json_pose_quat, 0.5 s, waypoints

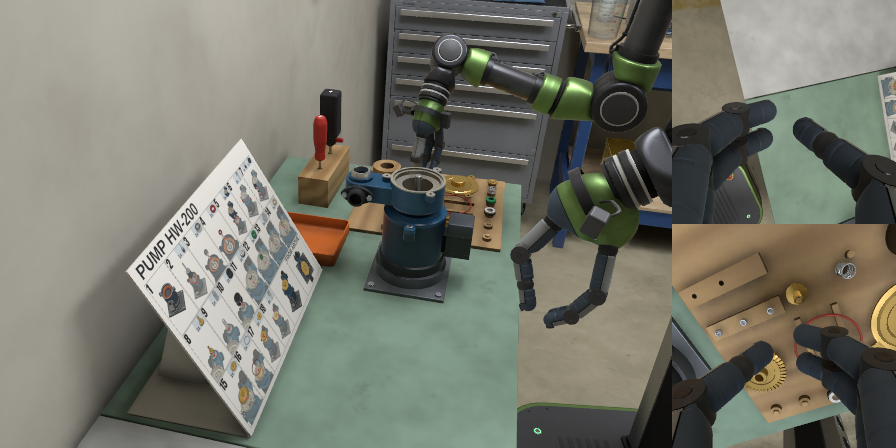R 485 -246 109, 0 1 -100, -47 -88 0, 15, tips 0 -16 146, 12 15 147, -12 16 147. L 399 457 293, 34 25 -91, 87 -45 20, 13, tips 0 15 145, 12 -14 147, -12 -15 147. Base. Camera 590 1042 740, 5 -85 -52, -100 -7 2
{"right": {"position": [0.485, -0.246, 0.109], "rotation": [0.002, -0.970, 0.243, 0.002], "gripper": 0.015, "thumb": [0.000, -0.016, 0.146], "index": [0.012, 0.015, 0.147], "middle": [-0.012, 0.016, 0.147]}, "left": {"position": [0.399, 0.457, 0.293], "rotation": [0.017, -0.824, -0.524, -0.216], "gripper": 0.013, "thumb": [0.000, 0.015, 0.145], "index": [0.012, -0.014, 0.147], "middle": [-0.012, -0.015, 0.147]}, "base": [0.000, 0.000, 0.000]}

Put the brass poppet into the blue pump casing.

{"right": {"position": [0.489, -0.265, 0.088], "rotation": [-0.001, -0.966, 0.257, -0.001], "gripper": 0.016, "thumb": [0.000, -0.017, 0.146], "index": [0.012, 0.016, 0.147]}, "left": {"position": [0.399, 0.456, 0.293], "gripper": 0.012, "thumb": [0.000, 0.015, 0.144], "middle": [-0.012, -0.016, 0.147]}}
